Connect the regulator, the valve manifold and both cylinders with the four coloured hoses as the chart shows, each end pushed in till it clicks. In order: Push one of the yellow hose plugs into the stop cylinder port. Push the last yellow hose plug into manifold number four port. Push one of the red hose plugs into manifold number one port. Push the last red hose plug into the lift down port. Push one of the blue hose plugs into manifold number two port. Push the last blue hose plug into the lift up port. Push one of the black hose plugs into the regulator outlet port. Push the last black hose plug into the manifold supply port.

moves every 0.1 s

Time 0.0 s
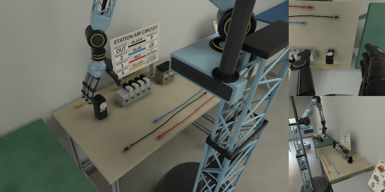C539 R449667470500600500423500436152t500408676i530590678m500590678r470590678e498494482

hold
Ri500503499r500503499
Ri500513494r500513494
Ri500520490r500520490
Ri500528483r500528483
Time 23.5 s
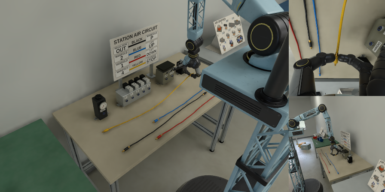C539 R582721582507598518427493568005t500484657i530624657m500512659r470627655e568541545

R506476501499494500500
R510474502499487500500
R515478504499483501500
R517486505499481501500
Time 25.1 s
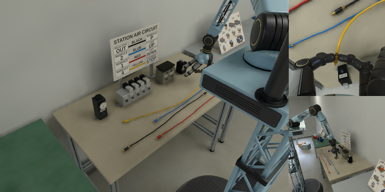C539 R603724596493599510404496471005t500484657i530624657m500512659r470627655e631547554

R503517516500480500500
R500518517500480500500e543539499
R498519518500481500500e536542499
R495519519500481500500e523540500
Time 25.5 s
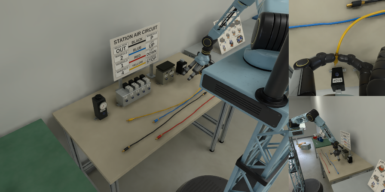C539 R603732603491599507416496446005t500484657i530624657m500512659r470627655e648562553

R490519522500480500500
R487518523500481500500
R485515523500487500500
R485511522
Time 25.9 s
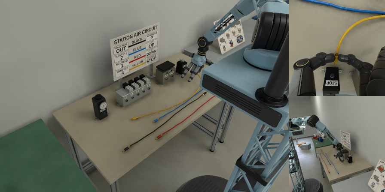C539 R599738611490599504429496429005t500484657i530624657m500512659r470627655e651578554

R485506518
R488504513
R493501508
R498500503
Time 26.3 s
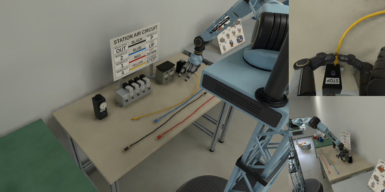C539 R594740617490599504430496429005t500484657i530624657m500512659r470627655e647583555

hold
hold
hold
R493499509501499500500
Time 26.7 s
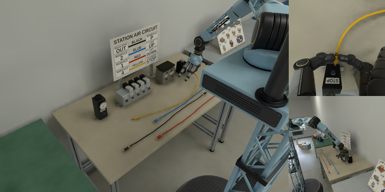C539 R594740617490599505430496429005t500484657i530624657m500512659r470627655e647583555

R487499518
R487500517
R492501510
R496499505
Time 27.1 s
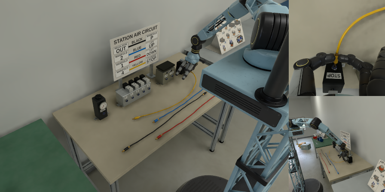C539 R590740622490599505430497428005t500484657i530624657m500512659r470627655e644586556

R497499504
R496500504
R496500504
R495499504e500506500
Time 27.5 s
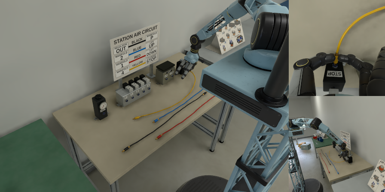C539 R588740624490599505430497429005t500484657i530624657m500512659r470627655e642587556

R495499504e499505500
R494499505
R493499507
R493499506
